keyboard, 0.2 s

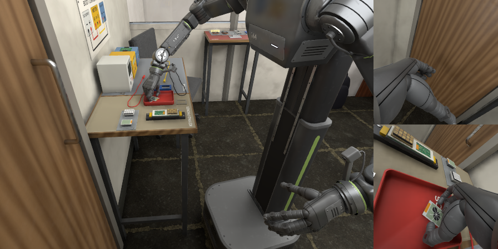R -153 513 926, 0 100 0, -44 0 -90, 25, tips 13 13 91, 13 65 91, 5 37 60, -8 34 53, -18 34 47. L 199 411 291, -68 48 55, 60 -7 80, 81, tips 13 10 103, 18 -89 104, 3 -90 105, -11 -90 102, -24 -88 86. Base. Camera 517, 0 58 81, 100 -1 0

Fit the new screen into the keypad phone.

R> r2 ring 0 0 2
